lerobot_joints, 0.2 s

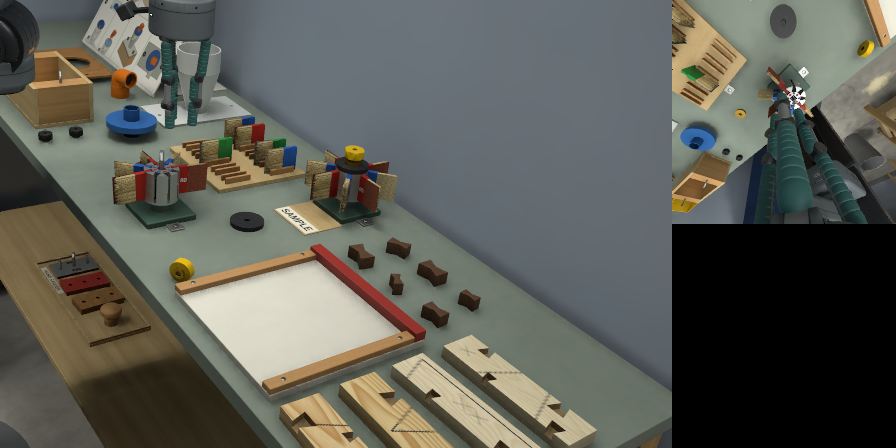R joints -7 42 6 114 -20 71 -53, 447 -143 170, -1 -1 -100, -2 -100 1, 30. Torso joints 709. Base. Camera -134 -1292 685, 56 68 -47, 81 -58 12
{"j1.pos": -7.1, "j2.pos": 41.6, "j3.pos": 5.6, "j4.pos": 113.8, "j5.pos": -20.4, "j6.pos": 71.4, "j7.pos": -52.6, "grip.pos": 23, "t1.pos": 709.3, "forward.pos": 0.0, "left.pos": 0.0, "turn_left.pos": 0.0}

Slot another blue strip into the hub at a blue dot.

{"j1.pos": -7.8, "j2.pos": 35.0, "j3.pos": 15.0, "j4.pos": 100.0, "j5.pos": -21.9, "j6.pos": 76.7, "j7.pos": -47.3, "grip.pos": 24, "t1.pos": 709.3, "forward.pos": 0.0, "left.pos": 0.0, "turn_left.pos": 0.0}
